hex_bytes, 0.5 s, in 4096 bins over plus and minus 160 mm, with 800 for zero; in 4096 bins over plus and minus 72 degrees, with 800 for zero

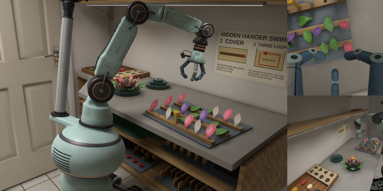R 249 332 1256, -20 98 -9, 6 11 99, 47, tips 0 -31 133, 27 16 133, -27 16 132. Base. Camera 499, 1 32 95, 100 -2 0

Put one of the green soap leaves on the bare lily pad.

7A681095A800800800ABE8008008008008008008008008008008037FF
